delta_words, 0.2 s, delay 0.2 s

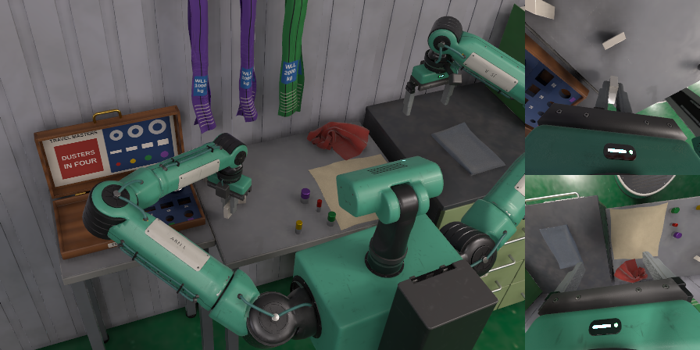R 459 963 1254, 0 100 0, -91 0 -40, 110. L -55 1225 1115, 0 100 -1, 87 0 -48, 14. Base. Camera 1282, 2 70 71, 100 -3 0

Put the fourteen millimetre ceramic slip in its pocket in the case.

R right 0 L left 5 up 14 away 1 cw 1 close 13 B500500500
